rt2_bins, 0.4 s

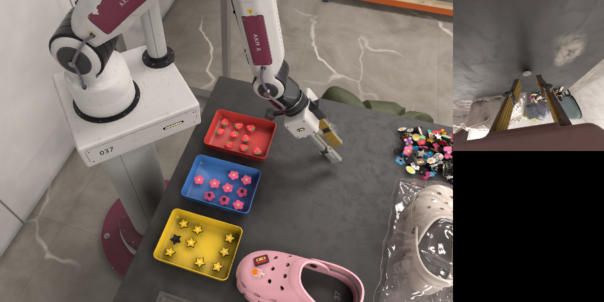R 374 465 40, 41 50 -76, -78 63 0, 41. Camera 752 -25 829, -52 25 -82, 45 89 -1

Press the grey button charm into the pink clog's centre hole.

0 128 127 120 128 128 130 183
